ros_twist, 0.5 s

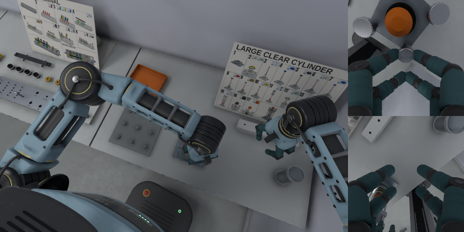R 473 -281 262, 0 0 -100, -62 -78 0, 30, tips 18 -23 131, 19 23 131, -19 23 131, -19 -23 131. L 357 -108 214, 0 0 -100, 66 -75 -1, 14, tips 18 15 130, 19 -15 131, -19 -5 127, -19 5 127. Base. Camera 212 -122 886, 32 21 -93, 45 -89 -5

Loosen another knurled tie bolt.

right_twist: {linear: {x: 0.000, y: 0.000, z: 0.000}, angular: {x: 0.00, y: 0.00, z: 0.00}}
right_gripper: {position: 0.030}
right_thumb: {thumb_x: 0.000, thumb_y: 0.000, thumb_z: 0.000}
right_index: {index_x: 0.000, index_y: 0.000, index_z: 0.000}
right_middle: {middle_x: 0.000, middle_y: 0.000, middle_z: 0.000}
right_ring: {ring_x: 0.000, ring_y: 0.000, ring_z: 0.000}
left_twist: {linear: {x: 0.011, y: -0.007, z: 0.000}, angular: {x: 0.00, y: 0.00, z: 0.72}}
left_gripper: {position: 0.000}
left_thumb: {thumb_x: -0.001, thumb_y: -0.003, thumb_z: 0.000}
left_index: {index_x: 0.000, index_y: 0.003, index_z: -0.002}
left_middle: {middle_x: 0.000, middle_y: 0.002, middle_z: -0.001}
left_ring: {ring_x: 0.000, ring_y: -0.002, ring_z: -0.001}
cmd_vel: {linear: {x: 0.000, y: 0.000}, angular: {z: 0.000}}
